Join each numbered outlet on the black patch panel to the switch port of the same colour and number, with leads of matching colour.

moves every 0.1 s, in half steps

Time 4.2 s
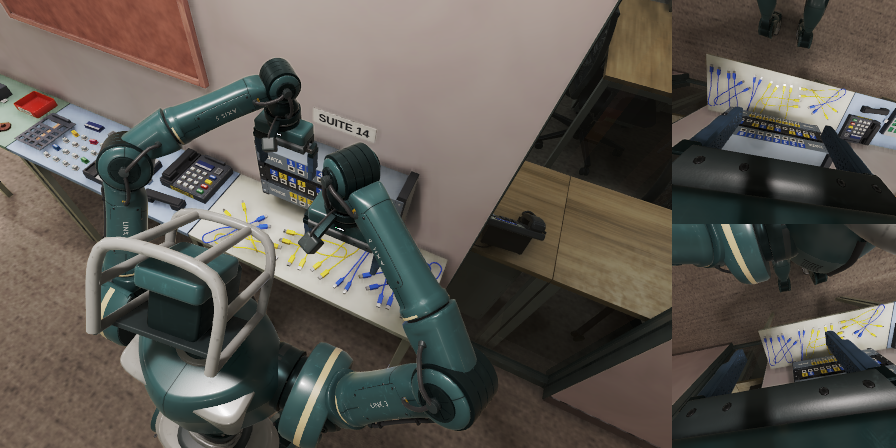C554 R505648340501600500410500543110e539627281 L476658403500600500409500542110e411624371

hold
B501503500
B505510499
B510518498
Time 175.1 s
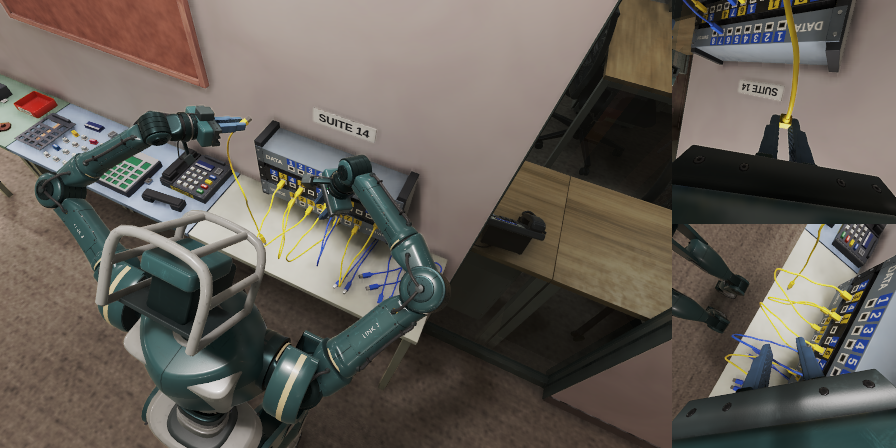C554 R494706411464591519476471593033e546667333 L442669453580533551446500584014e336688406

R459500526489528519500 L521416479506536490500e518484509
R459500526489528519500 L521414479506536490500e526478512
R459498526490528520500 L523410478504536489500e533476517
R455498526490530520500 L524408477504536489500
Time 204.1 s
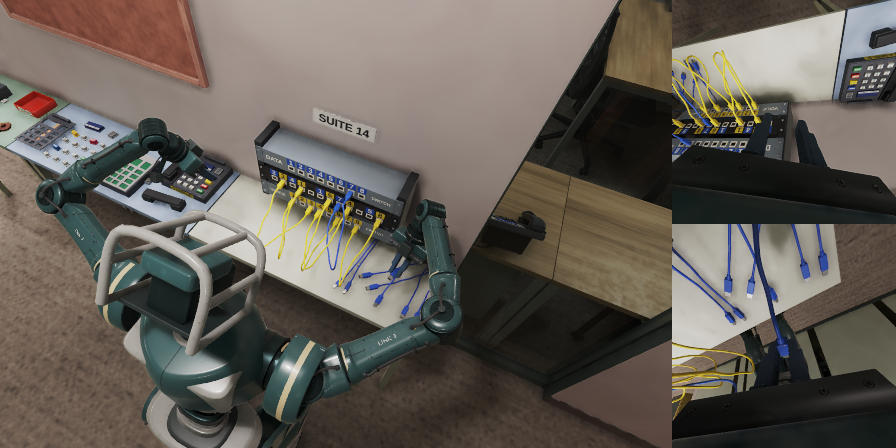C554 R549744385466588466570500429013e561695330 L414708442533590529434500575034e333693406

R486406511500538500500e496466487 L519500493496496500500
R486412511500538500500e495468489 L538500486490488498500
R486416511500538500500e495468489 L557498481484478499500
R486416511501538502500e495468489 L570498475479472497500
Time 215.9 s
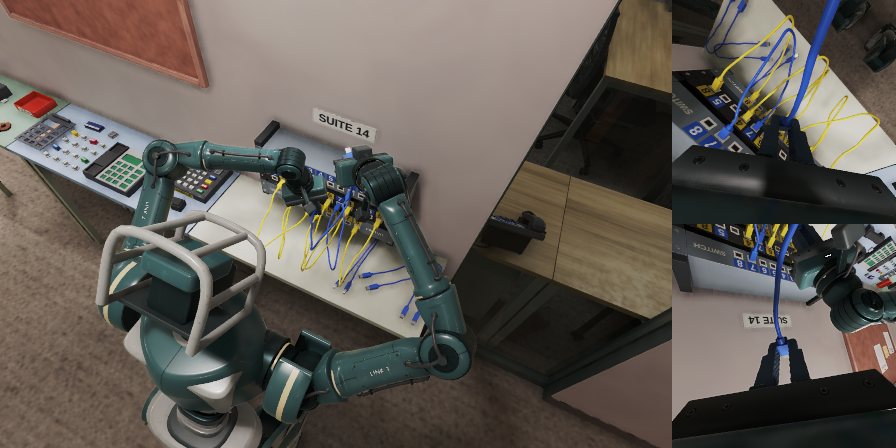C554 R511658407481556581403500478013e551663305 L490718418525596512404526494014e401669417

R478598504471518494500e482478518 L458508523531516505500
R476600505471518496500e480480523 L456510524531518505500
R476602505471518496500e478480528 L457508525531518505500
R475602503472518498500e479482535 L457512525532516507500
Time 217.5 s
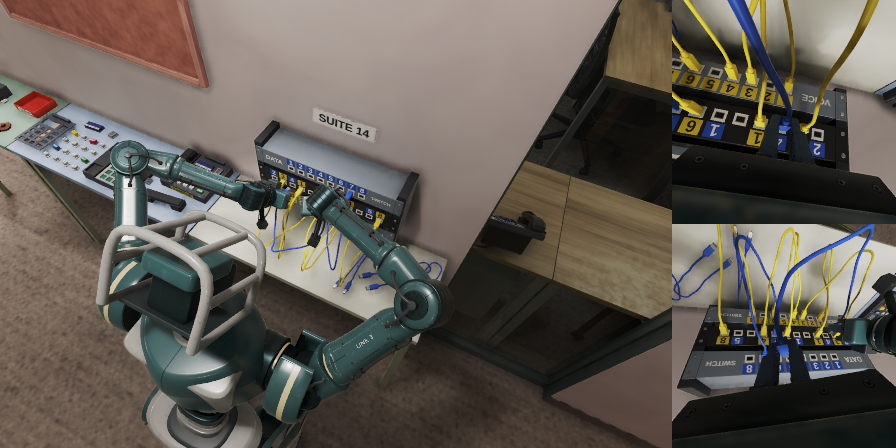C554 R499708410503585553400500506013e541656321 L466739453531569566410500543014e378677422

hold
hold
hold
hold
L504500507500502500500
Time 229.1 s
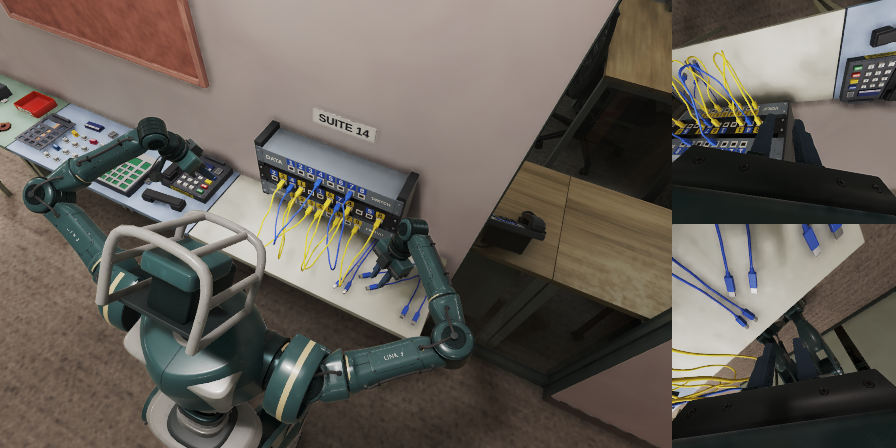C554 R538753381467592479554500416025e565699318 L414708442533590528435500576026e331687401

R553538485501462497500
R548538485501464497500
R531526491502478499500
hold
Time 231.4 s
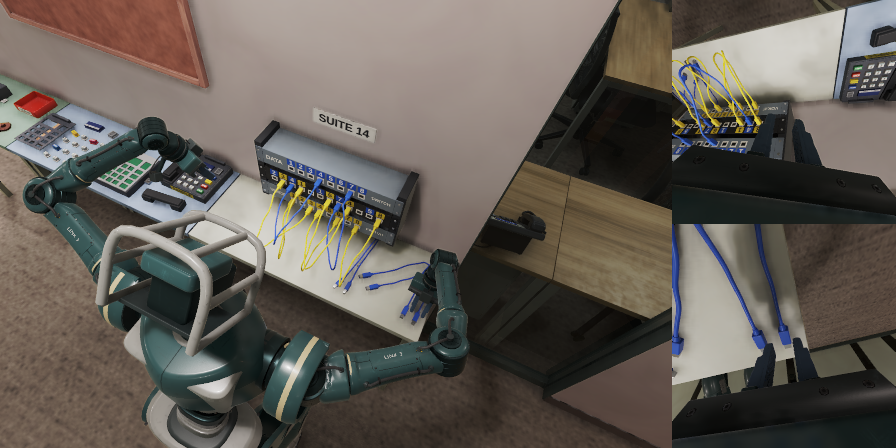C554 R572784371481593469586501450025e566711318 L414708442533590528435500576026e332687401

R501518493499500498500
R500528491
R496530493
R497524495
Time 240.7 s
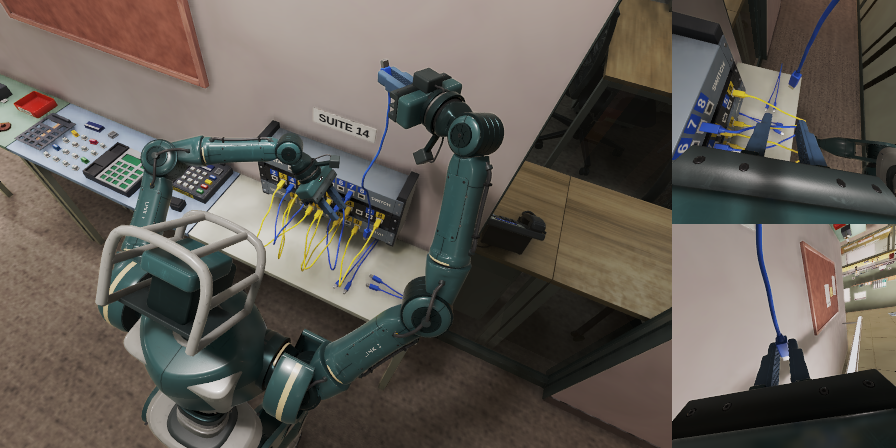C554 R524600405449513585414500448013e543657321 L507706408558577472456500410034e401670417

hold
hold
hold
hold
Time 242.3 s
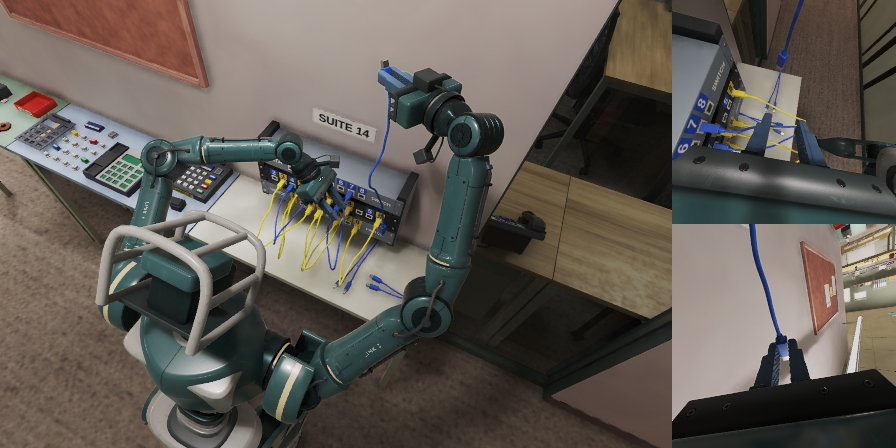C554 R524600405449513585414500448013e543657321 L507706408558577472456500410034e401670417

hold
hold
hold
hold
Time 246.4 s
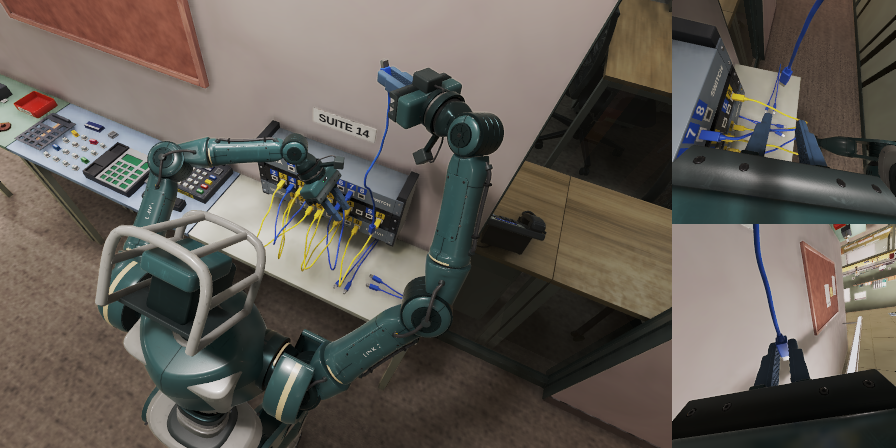C554 R524600405449513585414500448013e543657321 L511707408556577469451500413034e404672418

L533516504501526497500
L532516502501530497500e556550506
L531514500503532496500
L532514498501532497500
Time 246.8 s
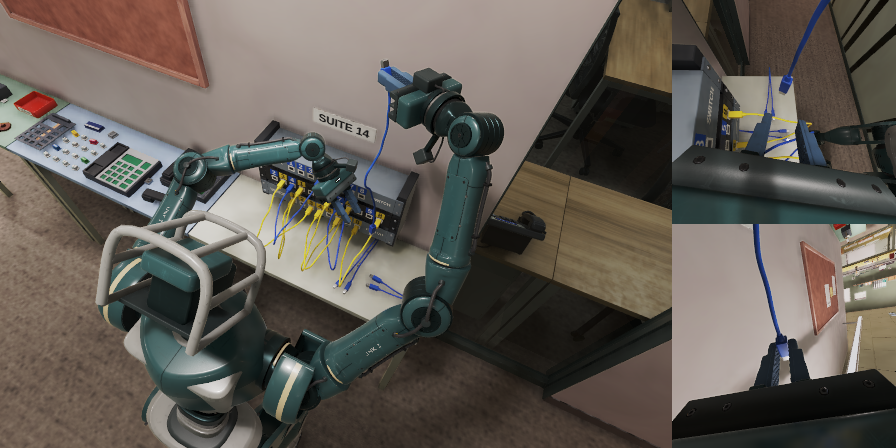C554 R524600405449513585414500448013e543657321 L517711409549576458433502426034e416681418

L532512493501530497500
L529510486501520497500e552530484
L523504480501510497500e535520490
L514502487500504500500
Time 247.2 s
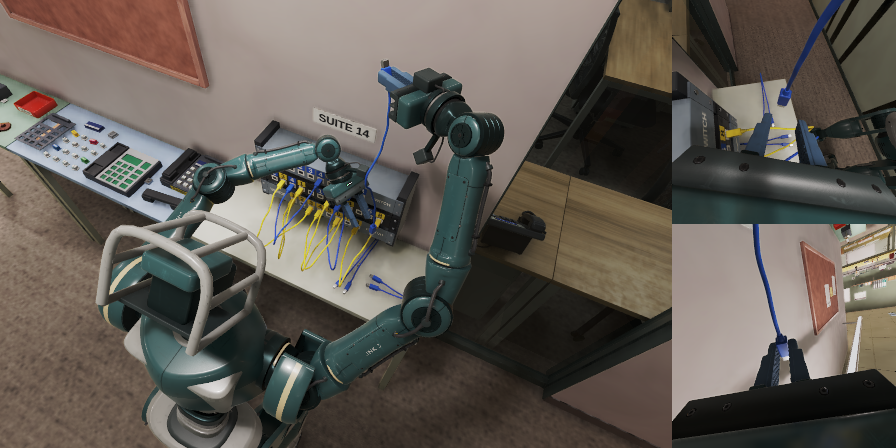C554 R524600405449513585414500448013e543657321 L523712406544575452424503435034e427687415

hold
L502500499
hold
hold
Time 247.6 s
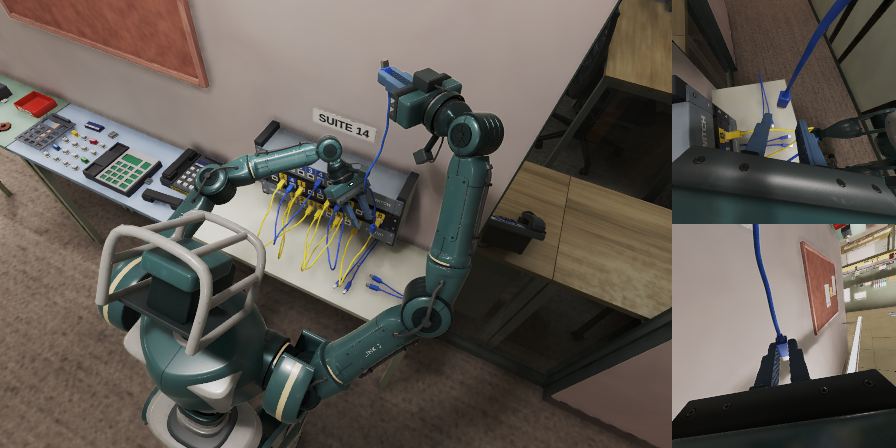C554 R524600405449513585414500448013e543657321 L523712406544576452424503435034e428687414

hold
hold
L509500496501500497500
L521500488503500496500
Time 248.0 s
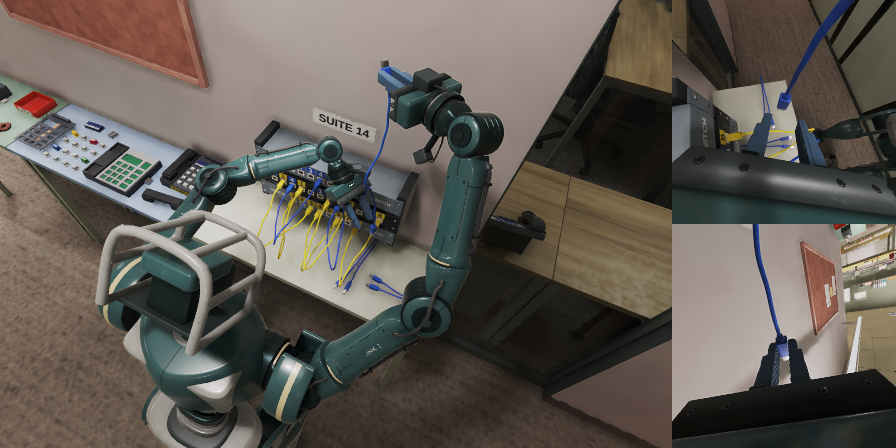C554 R524600405449513585414500448013e543657321 L525712405545575452424504435034e429687414

L526502481502500495500
L526502476
L521502479501500497500
L513500485
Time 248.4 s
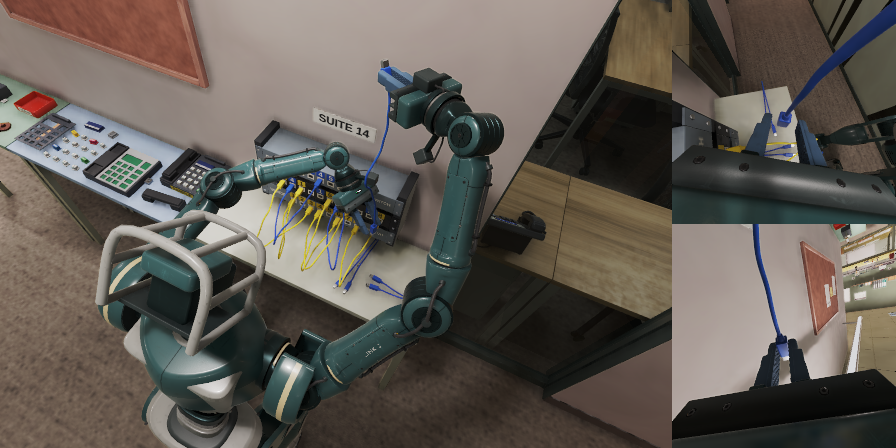C554 R524600405449513585414500448013e543657321 L530713401547575453424507435034e432688412

L505498493
hold
L500500500
L500500500500500500466
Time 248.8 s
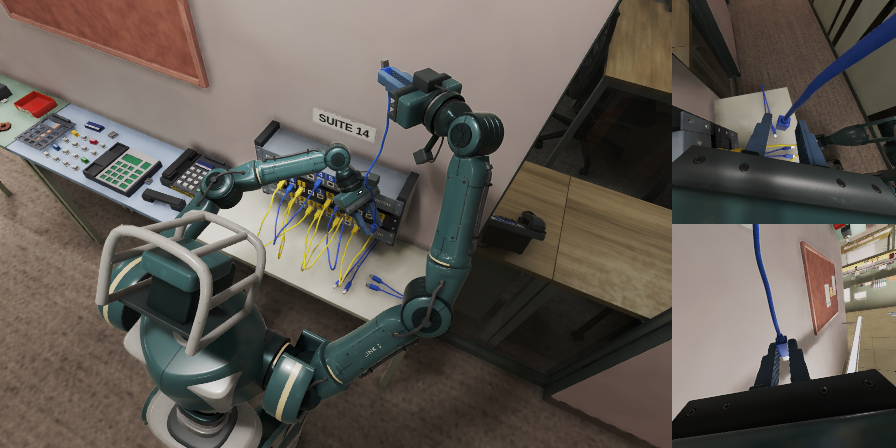C554 R524600405449513585414500448013e543657321 L530712400547575453424507435034e433688411

hold
hold
hold
hold
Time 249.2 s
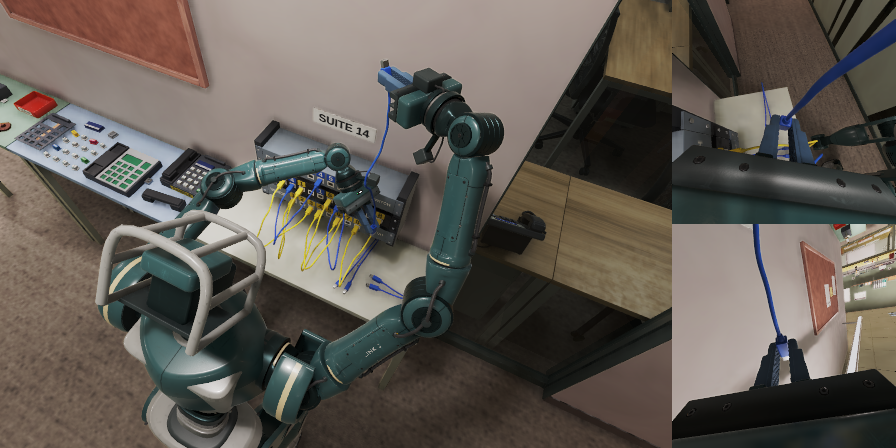C554 R524600405449513585414500448013e543657321 L530712400547575453424507435014e433688411

hold
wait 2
R500520500 L486504507504502500500
R499546498497502499500 L467508514510506502500
R500578496491506495500 L454510520520512504500
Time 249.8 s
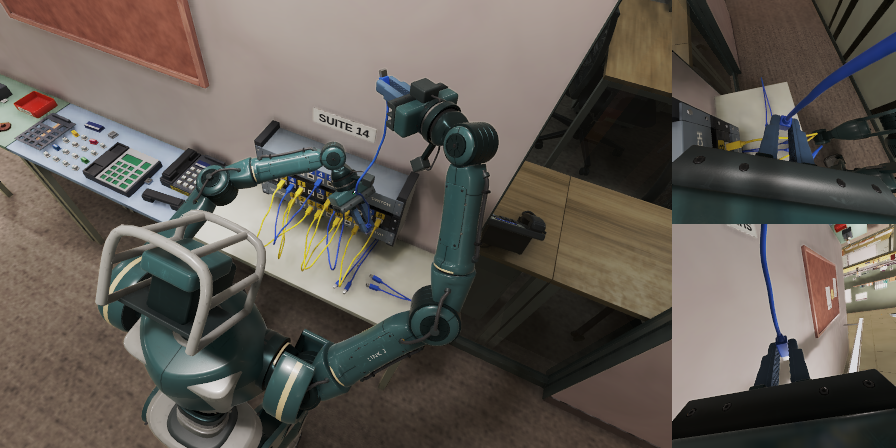C554 R523607405450514585414500449013e547661318 L526713402545577455422510438014e430687413

R499602494485510492500e543540448 L449510523529516506500e465472510
R498616492480516490500e535534443 L451510522534518506500
R497616490476518487500e523526451 L454508520534518506500
R496616493472518487500e515518462 L458510518534518506500
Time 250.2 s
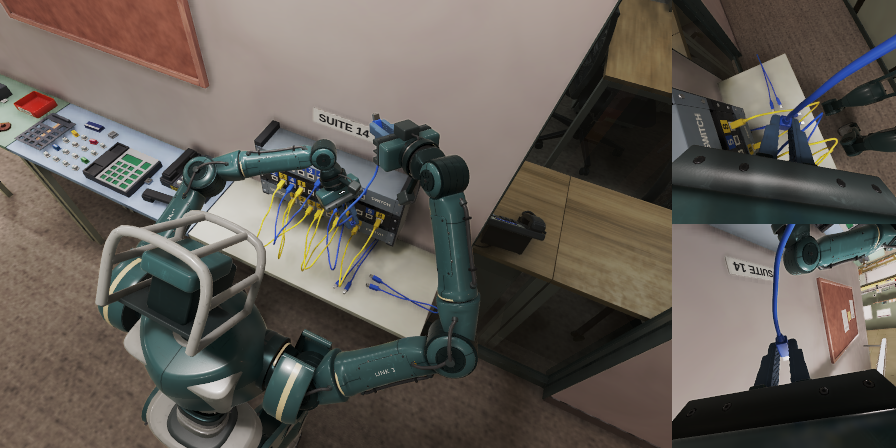C554 R523631403462531587408500460013e555668307 L515715407537588471414520453014e423681415

R497616495469520486500e509512469 L460508519534518506500
R499612494468522489500e504506476 L461508517531518505500
R498608492469522491500e501502484 L463508516531518505500
R498606492467520492500e500500491 L466508517534516506500
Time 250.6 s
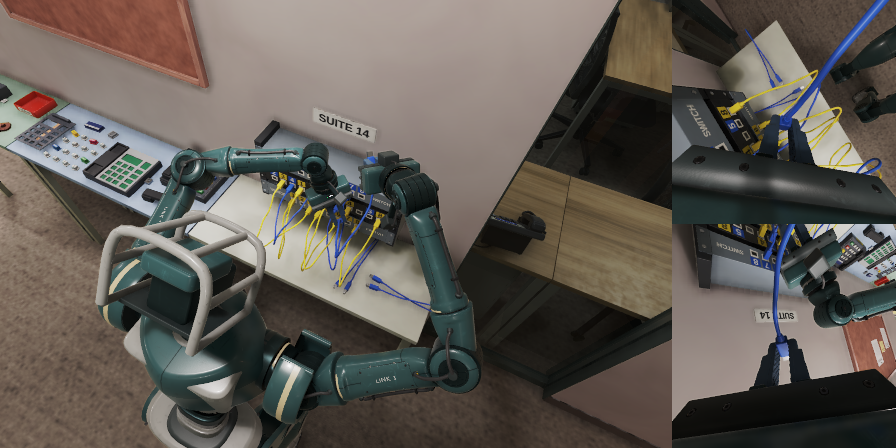C554 R523655402479553582403500476013e556670301 L507717410531595489408526470014e417676415

R497604495467520492500e498496496 L467506514534516506500
R499606494468520493500e496496502 L466508517532518507500
R496610493469522495500e498498505 L466508517532518507500
R496614493470520497500e499498512 L468508516534518506500
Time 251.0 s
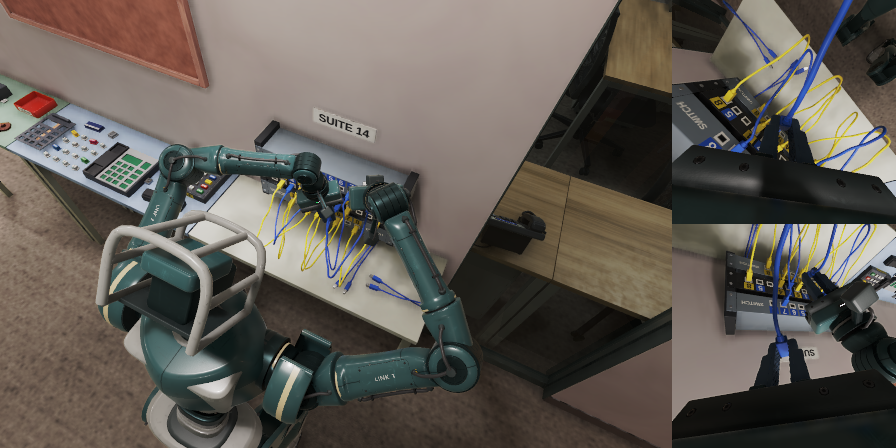C554 R522678400494571570400500491013e556670301 L500719414526596509404527489014e412671415

R496614493470518499500e501498515 L468508516533518504500
R499616494473518500500e502504517 L469510518531518505500
R499610494476516501500e502506519 L469510519532516507500
R499586494482510500500 L470510521532516507500
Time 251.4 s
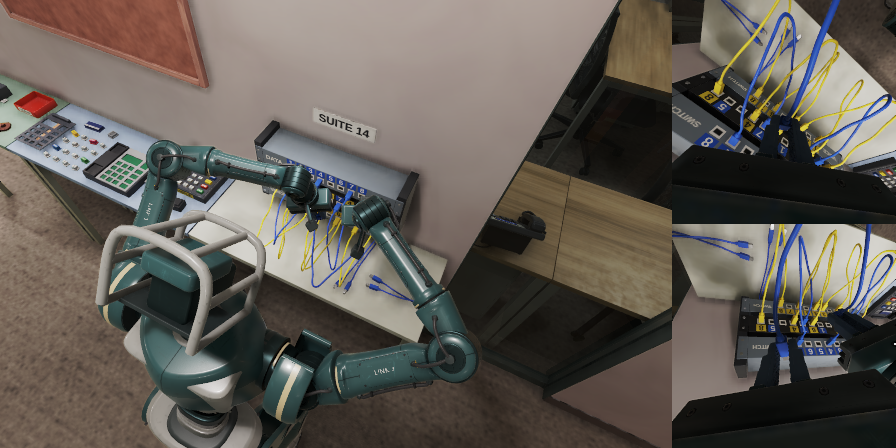C554 R522702399502584555400500504013e556671304 L493721417525592529403524508014e406667414

R497558495489506501500 L468510522534518506500
R499530498 L469514524534518506500
R500510500 L470516526533518504500
L475520530531518505500
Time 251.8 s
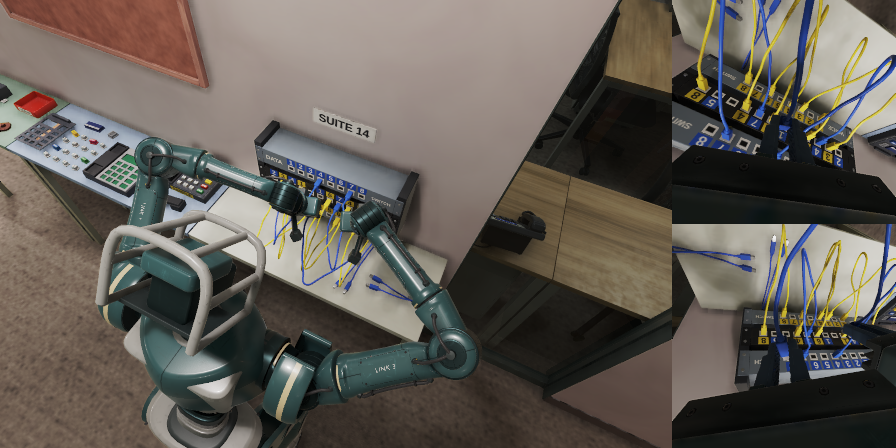C554 R522708399502585552400499506013e557672306 L487724423527584547405516527014e401664413

L479522535532518507500
R500498500 L488528539532516507500
L497534544531516505500e505504502
L511546555526514503500e517514507
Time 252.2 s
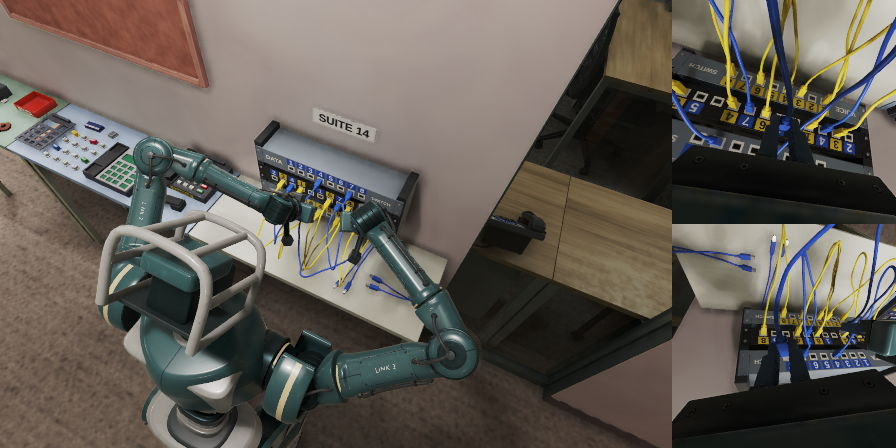C554 R522708399502585553400499505013e557672306 L485730432531572562409504541014e400664414

L522552563519510502500
L524546555510506502500
L517534540504502500500
L510516520
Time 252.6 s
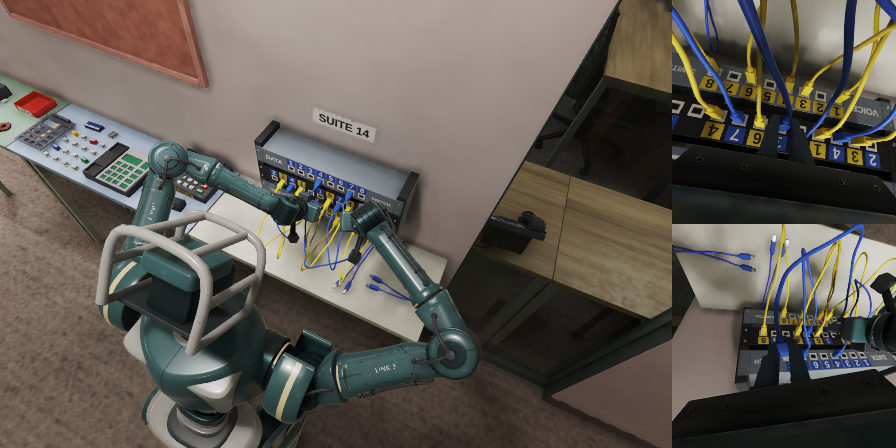C554 R522708399502585553400499505013e557672306 L489739442532568566410500544014e404670417

L504506507
hold
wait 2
L504500507
L506500513
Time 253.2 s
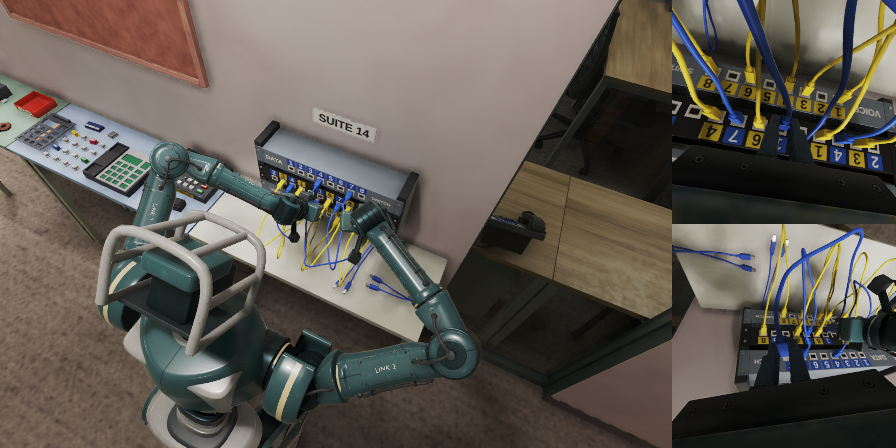C554 R522708399502585553400499505013e557672306 L490739443532568566410500544014e405671417

L507502514
L506502513
L505502511
L505500511
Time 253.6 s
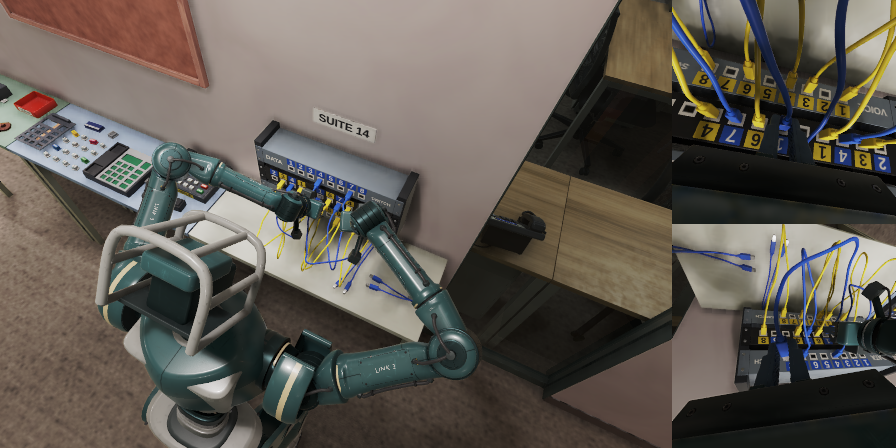C554 R522708399502585553400499505013e557672306 L491740445532568566410500544014e405672418

L505500511
L505502511
L504502509
hold
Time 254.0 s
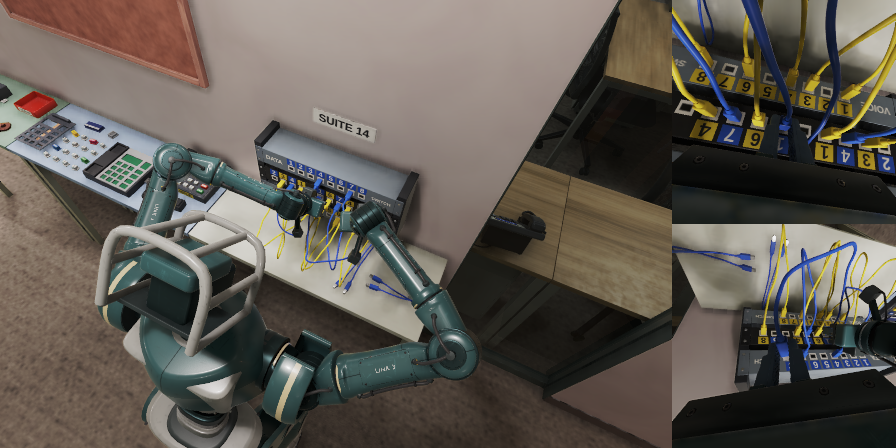C554 R522708399502585553400499505013e557672306 L492740447532568566410500544014e406673418

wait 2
L504502507
L505504511e505498497
L506504513
L507506514
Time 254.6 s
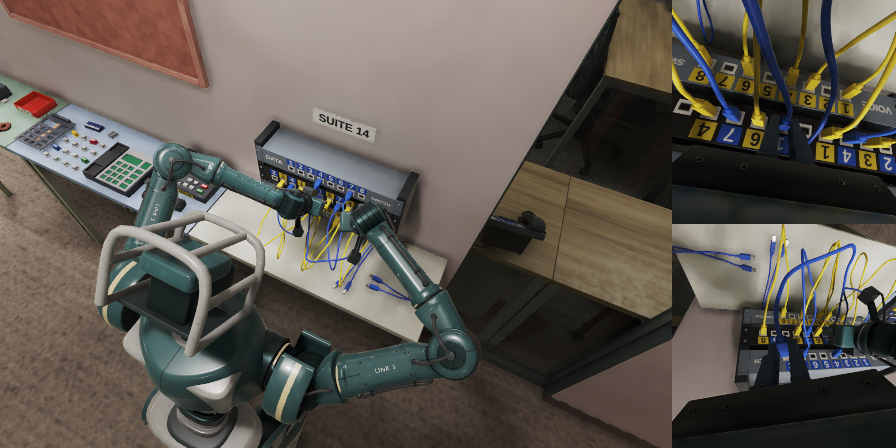C554 R522708398502585553400499505013e557672306 L492740447532568566410500544014e406672417

L508508516
L508508516
hold
hold
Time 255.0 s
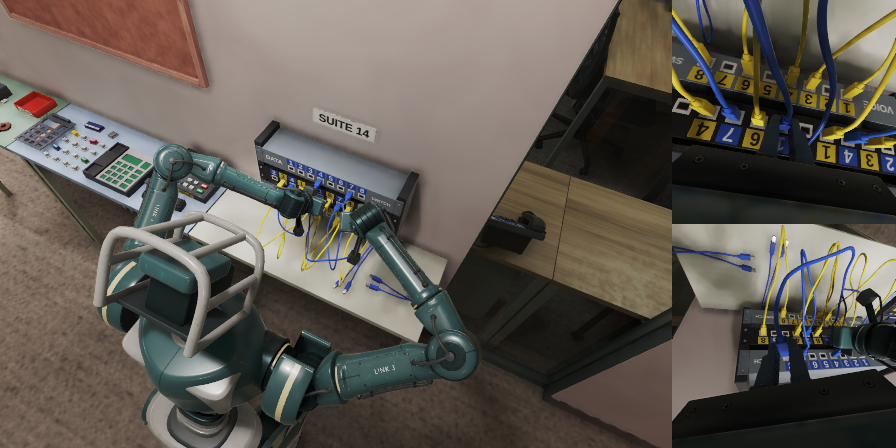C554 R521708398502585553400500505013e557672306 L492740448532568566410500544014e406673418

L504504509
L501500502500500500510
L501500502500500500508
hold
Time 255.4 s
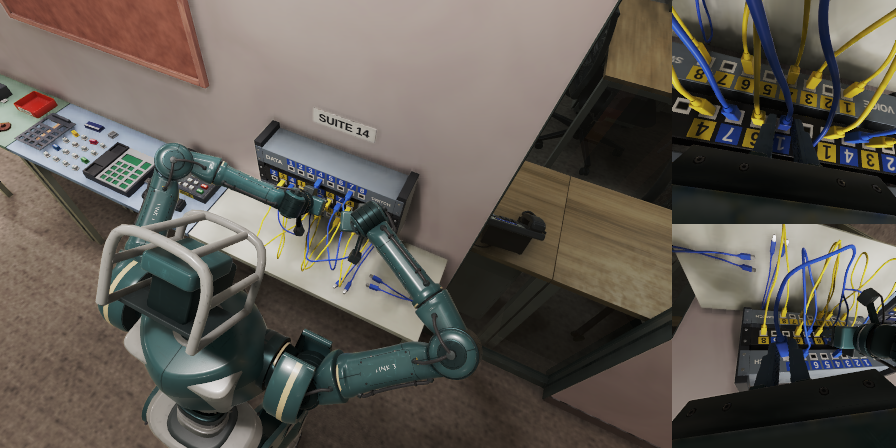C554 R522708399502585553400499505013e557672306 L493740448532568566410500544022e406673418

L500500500
L499498498
L496490493
L492478484498502501500
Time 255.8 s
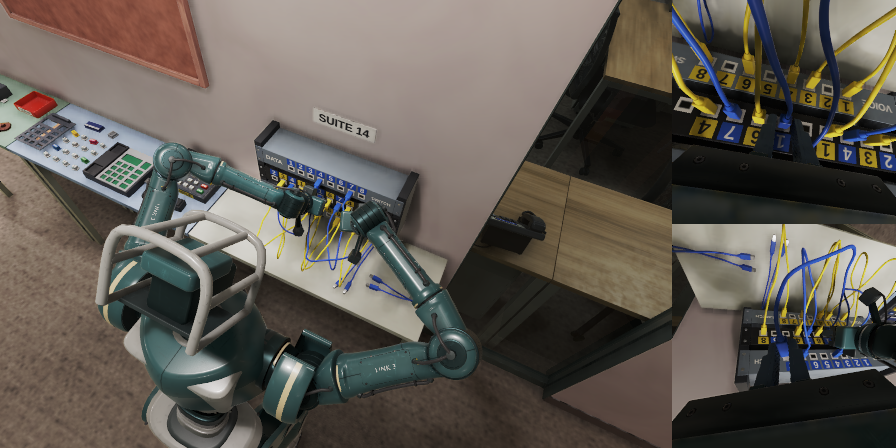C554 R522708399502585553400499505013e557672306 L492738447532568566410500544022e406672417

L482456462495506503500
L470436439491512504500e453456481
L465424428487516506500
L466422425485520510504
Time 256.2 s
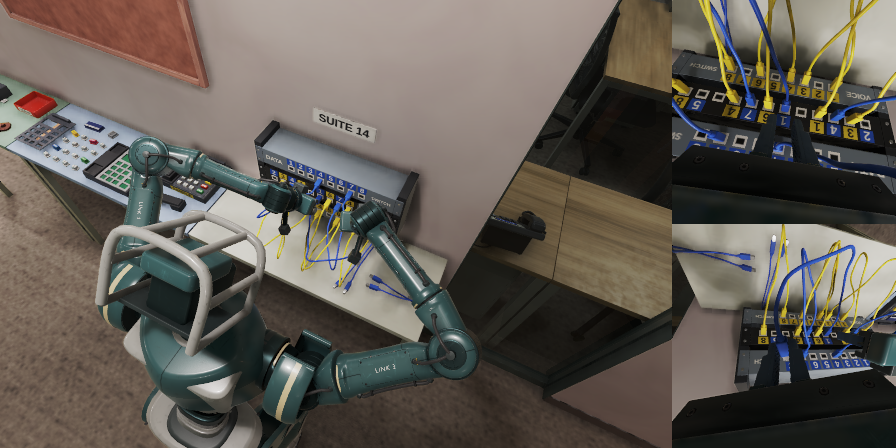C554 R522708399502585553400499505013e557672306 L486725434535574557415501552022e397665414

L467424427482522513500
R496500502499500498500 L464422431480524514500
R483498511499502498500 L457424448481526516500e447486488
R466494526 L446430471483526515500e444496494
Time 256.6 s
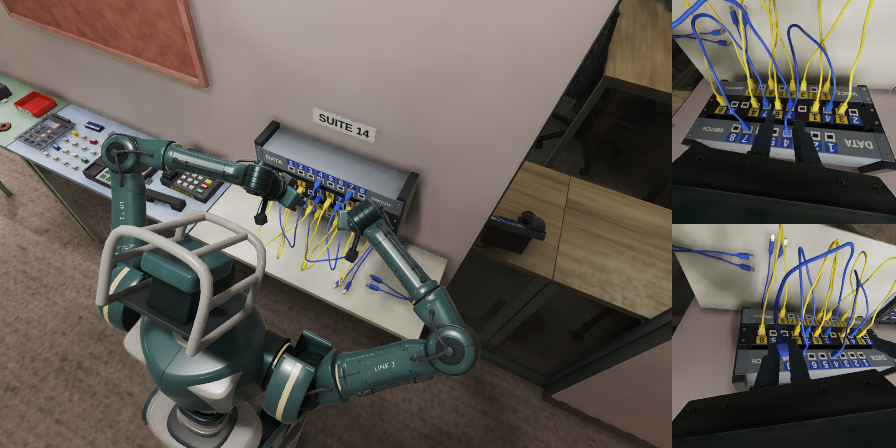C554 R519707400503585552400500506013e556671307 L477708422536584541425500566026e385660411

R441490544496506502500 L425456501485522514500e429514506
R421488556494512501500 L406484526486518513500e416532510
R410486562494516501500 L398500536489514510500e408540507
R412484561494518501500 L397504539494508505500e407542501
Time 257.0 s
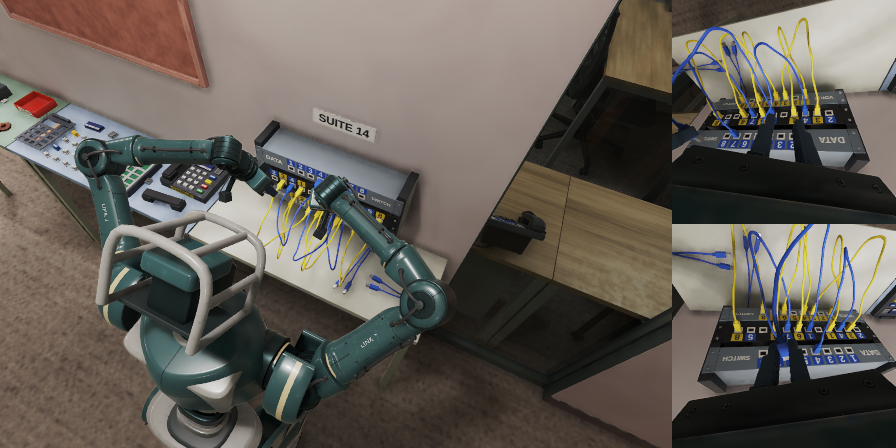C554 R503705412508587548401500516013e545660323 L457705427534590529434501575026e368666413

R415484559494518501500 L398506536e407542492
R414486562492518502500 L398508536
R413488563492520502500e402482581 L399506538
R413490564493520504500e395492578 L397506539
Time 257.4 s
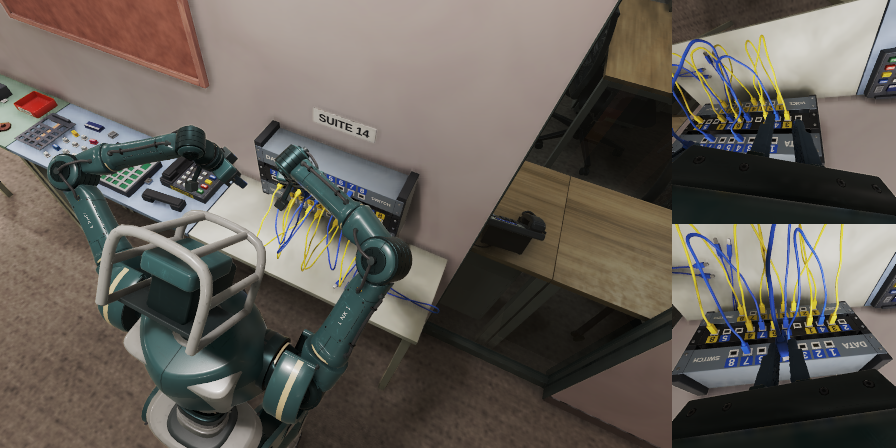C554 R484702426513590541405500530013e525654342 L435706435533590528434501575026e348676410

R414494566493520504500e395506576 L396508537
R418502569495518503500e395522576 L401508535
R429520573495516503500e400538573 L423506529
R445538574496514502500e411552568 L448504521
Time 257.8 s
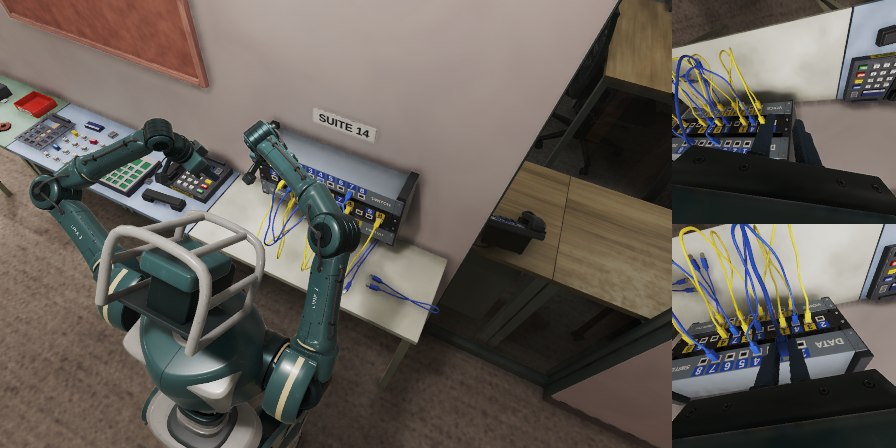C554 R468704441516593533409501542013e502658358 L416708442533590528434501575026e334687404

R473562569498508501500e441558558 L474502510
R500578560500504500500e474556544
R514568542e494542529
R513548527e502526517
